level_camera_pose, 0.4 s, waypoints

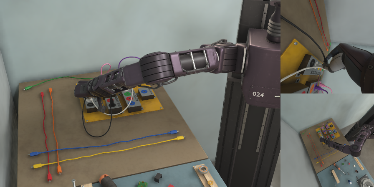R -220 761 1149, 5 69 72, -99 -3 10, 2, tips 12 29 104, 13 49 105, 5 38 52, -9 35 47, -18 35 42. Base. Camera 829, -1 55 84, 100 1 0
R445690537505569572401497510002t500500500i500500500m500500500r500500500l500500500 B500500500

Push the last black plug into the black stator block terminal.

R445681538521586546411498545000t502509497i501491497l501499500
